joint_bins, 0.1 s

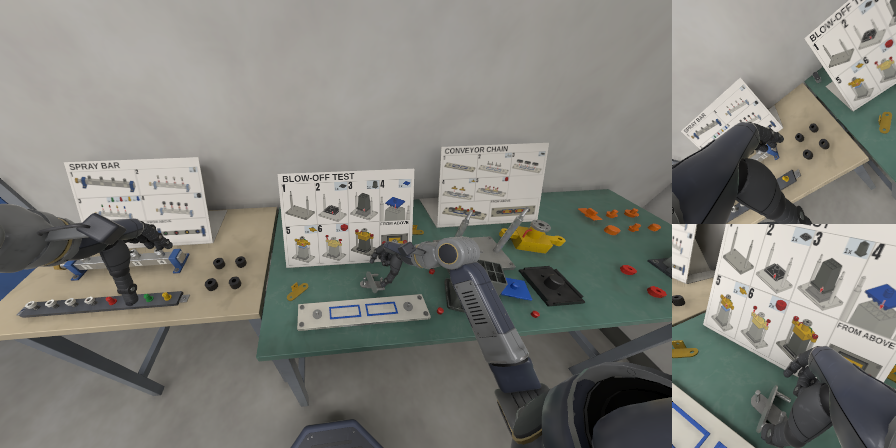R joints 63 33 -62 101 53 -75 12, 493 -175 63, -8 45 -89, 99 16 0, 46, tips 15 5 125, 15 88 126, 6 44 75, -10 40 66, -21 39 59. L joints 79 83 -51 122 81 -98 36, 394 298 278, 0 0 -100, -100 0 0, 96, tips 15 12 123, 21 -106 124, 4 -106 125, -13 -107 122, -28 -104 102. Torso joints 590. Base. Camera 116 -9 607, 73 -8 -67, -11 -99 0

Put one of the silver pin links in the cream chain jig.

129 126 127 127 127 129 126 123 128 128 128 128 128 128 128 128 128 128 128 128 128 128 128 128 128 128 128 128 128 128 255 128 128 128 128 128 128 128 128 128 128 128 128 128 128 128 128 128 128 128
